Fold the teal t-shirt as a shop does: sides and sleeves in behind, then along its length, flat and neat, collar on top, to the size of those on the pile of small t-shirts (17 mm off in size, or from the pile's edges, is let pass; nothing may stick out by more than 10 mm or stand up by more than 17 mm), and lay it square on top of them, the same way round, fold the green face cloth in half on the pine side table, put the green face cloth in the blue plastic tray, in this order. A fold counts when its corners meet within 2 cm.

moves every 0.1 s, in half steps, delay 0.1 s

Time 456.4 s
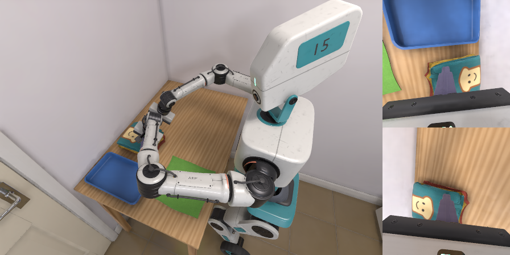C548 R445701432462591514586541468000e535631461 L433701398462591514415459532000e469629315

R510516496 L507516496
R509512497 L507512496
R507510499 L507510499
R506508497 L507508499
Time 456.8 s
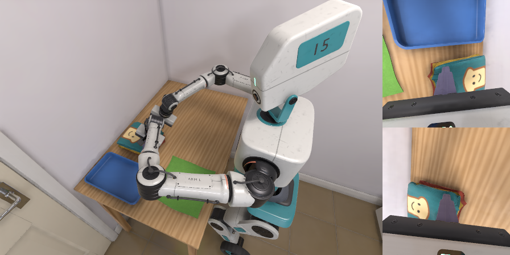C548 R447705431462591514586541468000e535633462 L435705397462591514415459532000e469631314

R506506497 L506506497
R504506499 L504504496
R503504500 L503504497
hold
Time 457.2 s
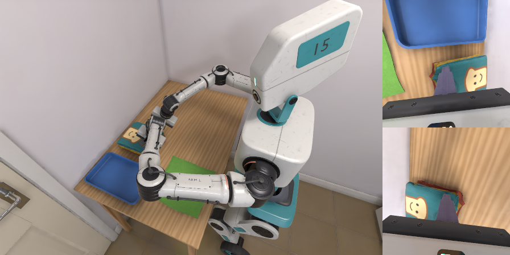C548 R448706430461591514586541468000e535633463 L436706397461591514415459532000e469631314

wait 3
R501502499
R504504499 L501504499
R506504497
R506504497 L503504500
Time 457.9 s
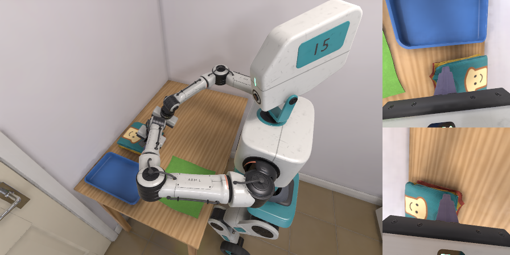C548 R449706430461591514585541468000e536633463 L436706397461591515415459532000e469631313

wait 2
L500504500
hold
R501500499 L500500500
R501486499501500499500e500482497 L501486499500500497500
R501468499 L503468497501500499500
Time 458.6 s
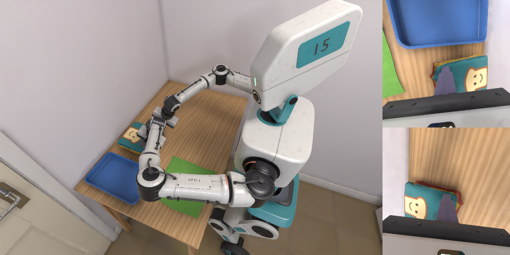C548 R449706430461591514585541468000e536633463 L436706397461591514415459532000e469631313

R501452499501500499500 L503452497503500500500
R504442499501502499514 L504444499501500499514e502470493
R510438493500502497507 L509440495500500497507e503466492
R513436488499500496510 L513436488499500496510e504466490
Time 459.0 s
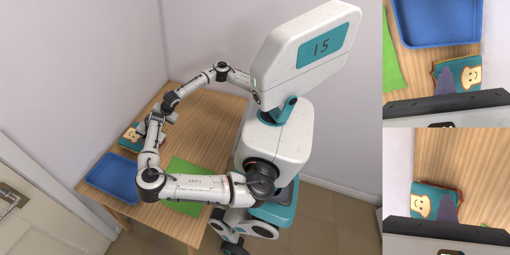C548 R450697430462591515586541468000e536627463 L437697396463591516414459532000e469627311

R522436482499500493500 L520434481497500494500e506466486
R525430477497500494500 L522430476497500494515
R529434472497500494507 L526434472497500494500
R530442474497500494512 L528444471496500493514
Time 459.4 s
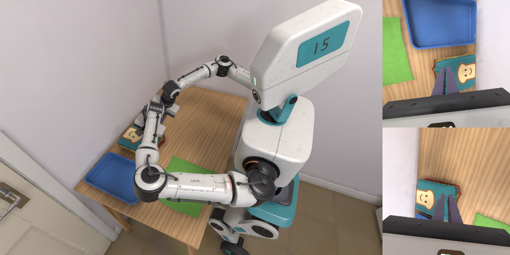C548 R453684427465593514587538468010e537619462 L440684393465593515413462532005e470620308

R532452472497500491500 L529452470496502493500
R533460471496502490506 L531460465496502493507
R535466467495504491500 L532466461495502491500
R535470467496504493507 L533468460495502491506
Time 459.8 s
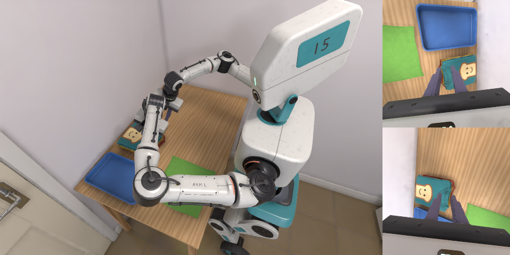C548 R461671420471595512589531466028e537614460 L447671385470595513412468534029e472615302

R532474470497502491500 L531474463495502491500
R526478475497502491500 L523480469495502491500
R514488486497502494500 L513490482497502494500
hold
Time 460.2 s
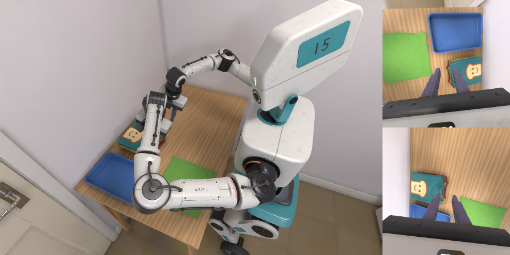C548 R468665414476597510590526464035e537611458 L453665378475596510411473536035e473613297

L500500500
hold
hold
hold
R480508514503500509493
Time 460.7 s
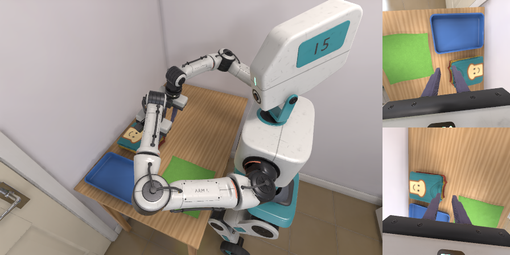C548 R469664413478597510590524463035e537610458 L454664377477597510410475537035e473613296

R457516527507500516485e503502506
R437522538508498517500
R424526545508498520478
R417532549508498520500
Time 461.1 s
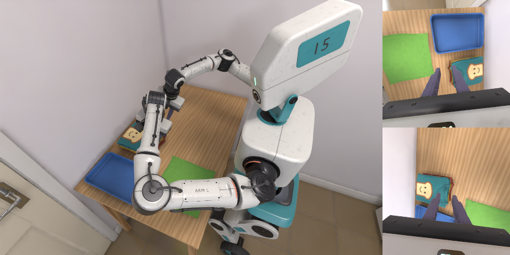C548 R460667418469594513587534465035e537612458 L454664377477597510410475537035e473613297

R412534553508500520492
R414534549508500520500e487528493
R420534543508498520500e489524491
R426534541508498520500
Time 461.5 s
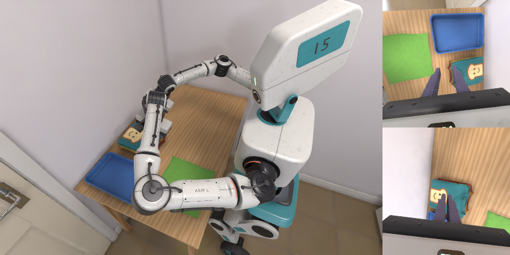C548 R444674428458589518583546467006e534618457 L454664377477597510410475537035e473613297

R431536538508500517500
R431536535508500517500
R433538534507498516494
R437540530507498516500
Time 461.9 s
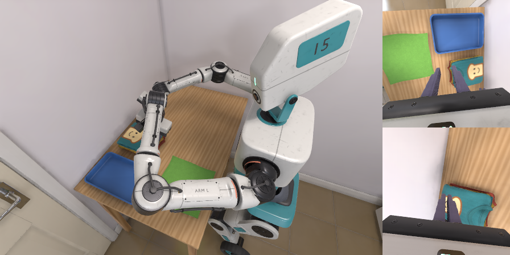C548 R426682437446581523575559471006e531625454 L454664377477597510410475537035e473613297

R443538527508498517500
R456536520507498519500
R467534515504500516500
R479534509504500510500
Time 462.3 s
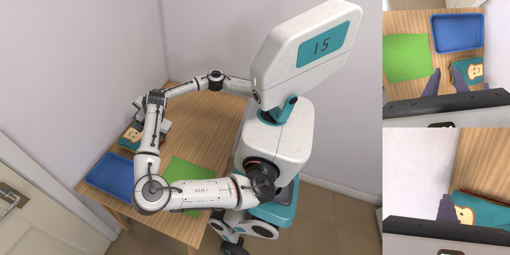C548 R414691443436573526568569476000e528633449 L454665377477597510410475537035e473613297

R487536504
R493536501e496514487
R494534503
R496530501
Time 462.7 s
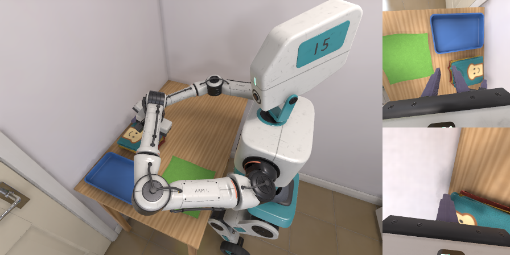C548 R411698445434569528566572477000e527638447 L454664377477597510410475537035e473613297

R499530501
R497522503
R499518501
R499512499
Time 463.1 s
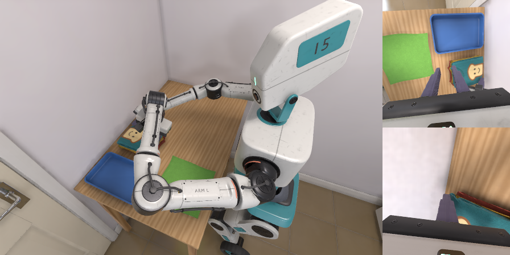C548 R410704445433569528565572477000e526642444 L454664377477597510410475537035e473613296

hold
hold
hold
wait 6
R504496499
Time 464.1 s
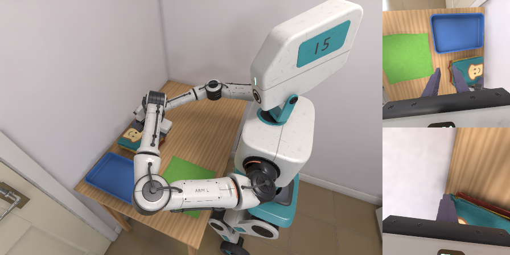C548 R410705445433569528565572477000e526643444 L454664377477597510410475537035e473613296

R506486497
R510476496
R514466495
R517462495499500499500
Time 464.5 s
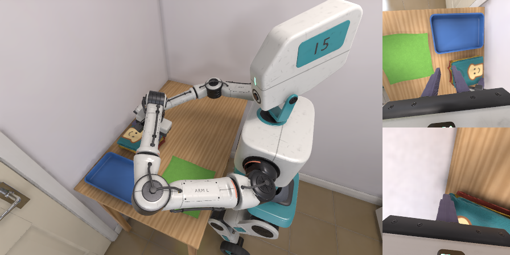C548 R411703445433569528565572477000e527641446 L454665377477597510410475537035e473613296

R517460492499500496500
R521458488497500494500
R527456488497500494514
R539456482495500489508e512456519
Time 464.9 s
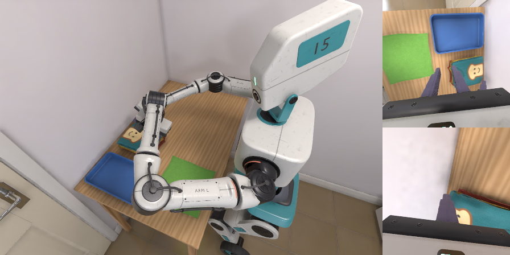C548 R415694443435571527567570476000e529635451 L454665377477597510410475537035e473613296

R553456474492502483513e511454514 Le501496499
R566454468492502480500
R576456464491502479514
R579462461491500479500
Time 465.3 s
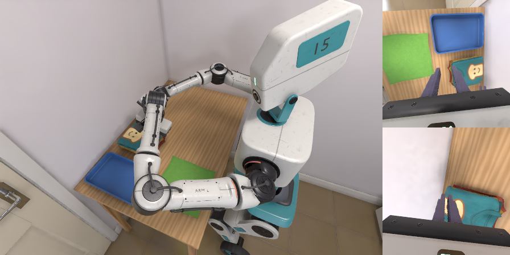C548 R426684437443578524573562472013e532625456 L454664377477597510410475537035e473612296

R577466459491500479504
R573472461492502480500e513468507
R572480462493502481503e511472506
R570484463492502483500e510480507
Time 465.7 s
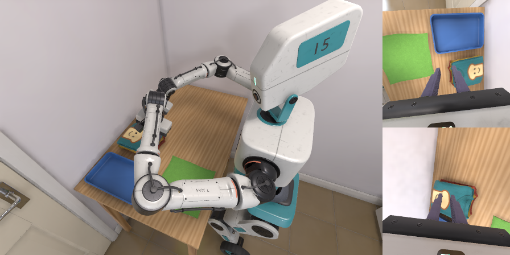C548 R441677430453586519581550469024e535618459 L454665377477597510410475537035e473612296

R567484463492502483504e508486506
R566486465492502483500e506488503
R562490466493502481504e506486500
R553490472493500481500
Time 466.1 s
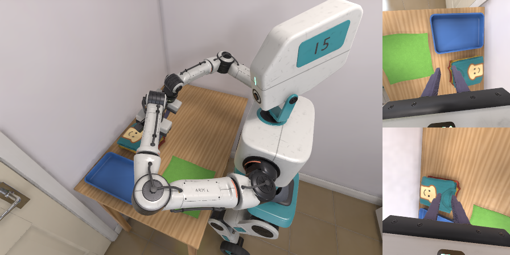C548 R458672421466593514586537465031e538615461 L454665377477597510410475537035e473612296

R543492476493500484500
R526496486496502490500
hold
R501502499499500499500
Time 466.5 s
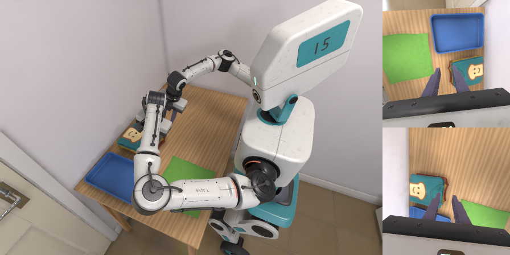C548 R467671416475596510589527463035e538613461 L454665377477597510410475537035e473612296

hold
R497502503500500500492
R483504511501500504500
R466510519504498510485
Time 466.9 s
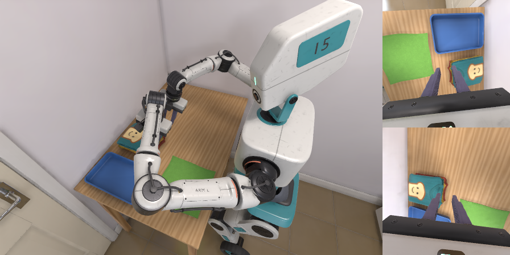C548 R467671416476597510589526463035e538613461 L454664377477597510410475537035e473612296

R448516530505498511500
R437522538505500511493
R428524541505500511500
R424526542505498511494e488520487
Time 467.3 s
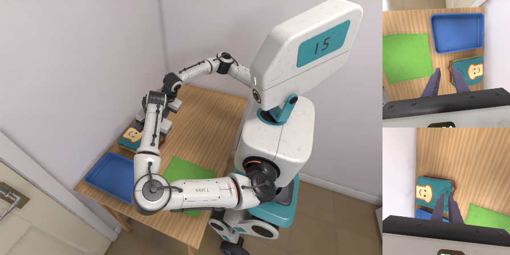C548 R457674422469594513587534465013e536616460 L454664377477597510410475537035e473612296

R423528543505498514500e486518486
R424530542505498514500
R423532543505498514500
R418536542507498513495
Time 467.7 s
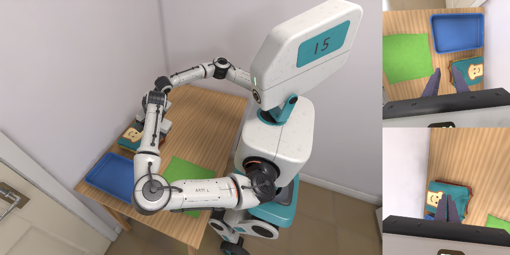C548 R442680430462591516585541467004e533621456 L454664377477597509410475537035e473612296

R417540543508500514500
R418542542507500516500
R433542534507498516500
R451542522505498514500
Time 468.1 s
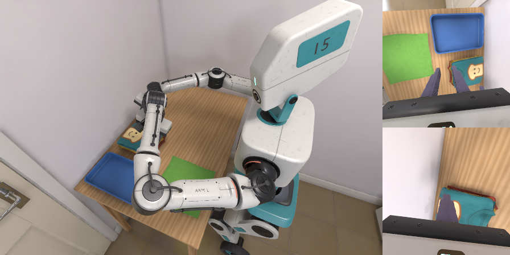C548 R423689441453586520580551470000e527630447 L454664377477597509410475537035e473612296

R474542511
R491542503501500504500
R497540500
R500538500
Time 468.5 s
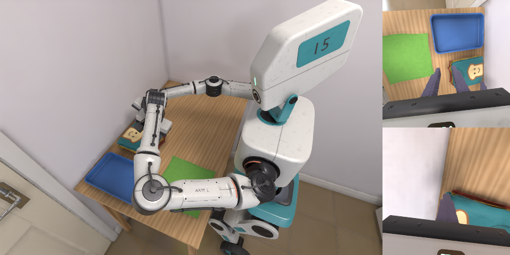C548 R417698444448582522577557472000e526637443 L454664377477597510410475537035e473612296

R500532500e500510497
R500524500
R499512499
R500508500
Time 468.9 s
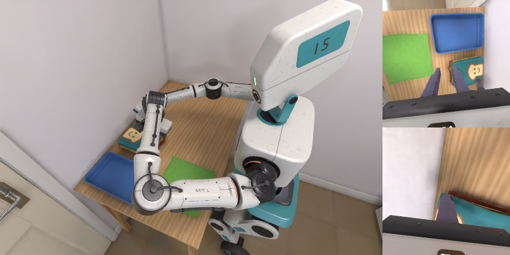C548 R416705444447582522577557472000e525640442 L454665377477597510410475537035e473613296

hold
hold
R501492499499500496500
R501480499497500491500
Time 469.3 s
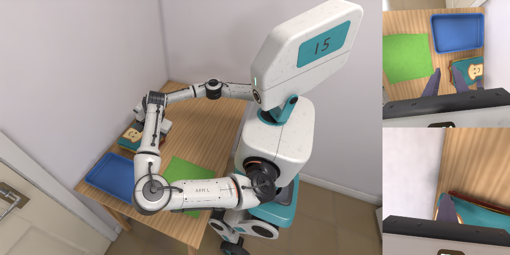C548 R416705444447582522577557472000e525640442 L454664377477597510410475537035e473613296

R500470500497500491500
R504468499497500491500
R517476492
R530488488
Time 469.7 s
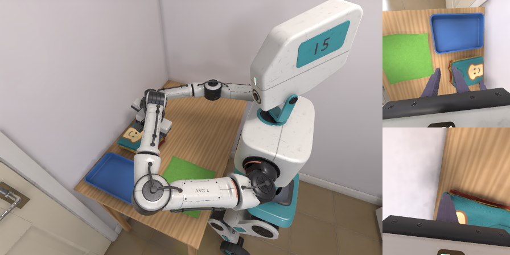C548 R417699444452586520580552470000e524638437 L454664377477597510410475537035e473613296

R526502495
R513514496
R503526497
R501532499
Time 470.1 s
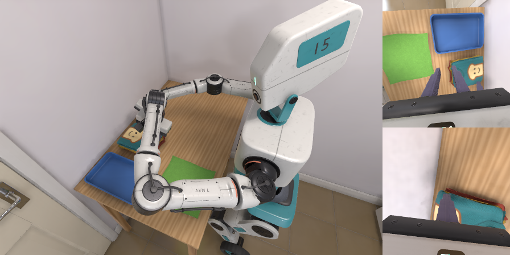C548 R421700442452586520580552471000e527636446 L454664377477597510410475537035e473613296

R501528499
R501522499
R500514500
hold
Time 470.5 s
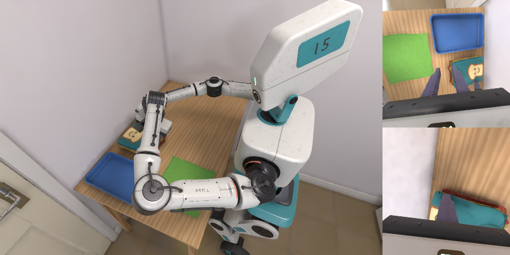C548 R422706442452586520580552471000e527639446 L454664377477597510410475537035e473612296

hold
hold
R501492501497500497500
R503478500497500494500
R501470499499500493500
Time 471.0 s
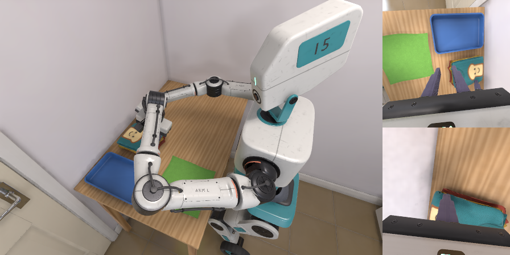C548 R422704442453586519581550470000e526639445 L454665377477597510410475537035e473613296

R503468497497500494500
R517474495499500496500e507476516 Le500500500
R530486491e513478537
R526502492e515490533
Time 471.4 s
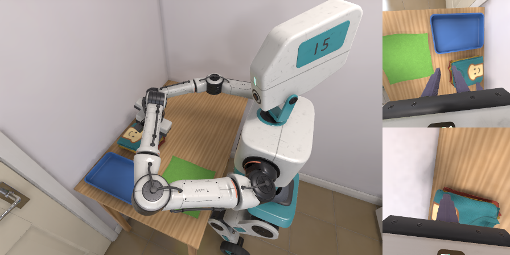C548 R424698441457588518583547470000e526635445 L454665377477597510410475537035e473613296

R511514497
R503526497
R501530499
R501530499
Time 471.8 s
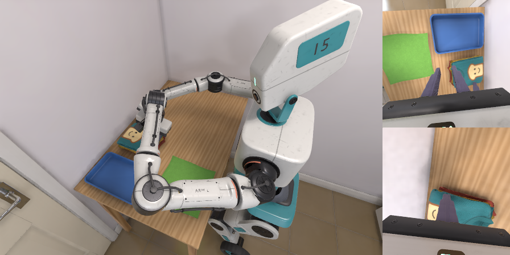C548 R427702440457588518583547470000e528635449 L454664377477597510410475537035e473613296

R503524500
R501514499
R500506500
hold
hold
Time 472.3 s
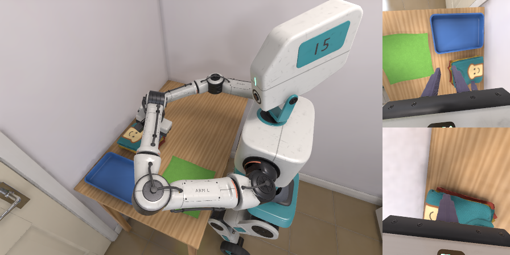C548 R427705440456588518583547469000e528637449 L454664377477597510410475537035e473613296

R503492500499500499500
R503478500499500496500
R500470500497500494500
R503468497497500494500
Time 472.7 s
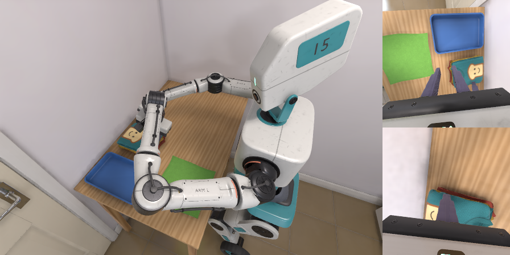C548 R427702440458589518584545469000e528636449 L454665377477597510410475537035e473613296

R519476493
R530486488
R524502493
R511514497
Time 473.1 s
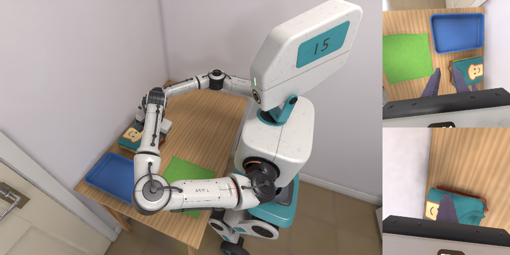C548 R431698439460590517584544469000e529633452 L454664377477597510410475537035e473613296

R504526499e503502503
R501532499e499510499
R501528499e499516499
R501524499e500512500
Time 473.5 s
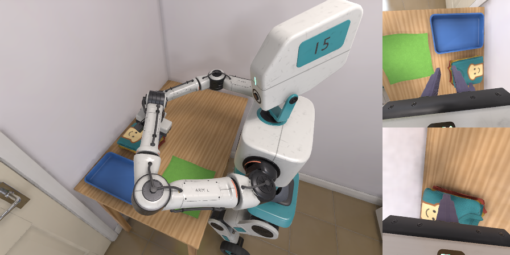C548 R432704438460590517584544469000e530634453 L454664377477597510410475537035e473612296

R500514500
hold
hold
hold
R501490499
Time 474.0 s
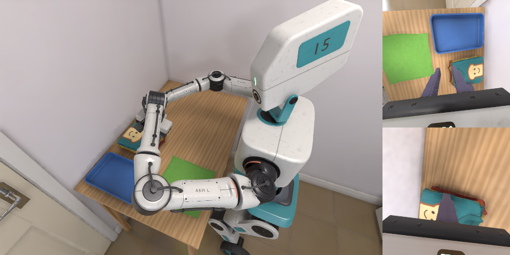C548 R432706438459590517584544469000e530636453 L454664377477597510410475537035e473613296

R501474499
R501460499
R503452500500500500514
R510452496499500499507
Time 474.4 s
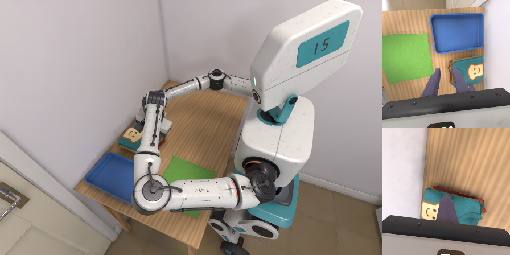C548 R433702438460590517584544469000e530633453 L454665377477597510410475537035e473613296

R519452488499500496510
R533452480497502494500
R542452471497502494515e512460513
R547456469497502494500
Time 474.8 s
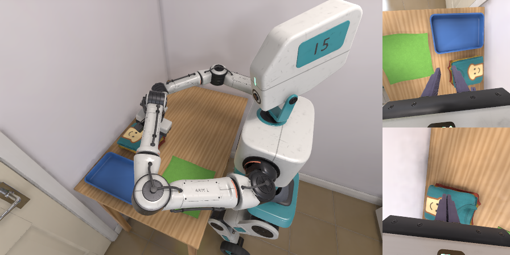C548 R437690435462591516585541468013e531627456 L454665377477597510410475537035e473613296

R552460467496502493518
R559466463496502490500
R565470460495502489506
R569474453493500487500
